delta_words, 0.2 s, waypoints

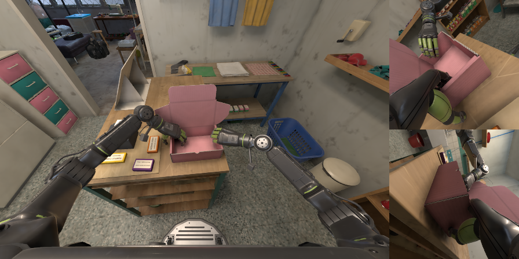R 115 534 407, -30 73 62, -94 -35 -4, 7, tips 15 38 123, 21 56 124, 4 62 125, -12 66 122, -26 74 109. L -104 545 394, -2 100 7, -100 -2 2, 68, tips 15 -6 124, 21 -88 126, 4 -89 125, -13 -89 121, -27 -89 109. Base. Head 0 48. Camera 563, 0 74 67, 100 0 0

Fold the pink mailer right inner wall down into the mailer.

R left 2 down 5 near 2 tipaway 1 close 7t502517493i499494498m500497499r499495498l500498500 L left 2 down 6 away 1 tipleft 1 close 1t500500500i500500499m500500500r500500500l499498499 B501504495
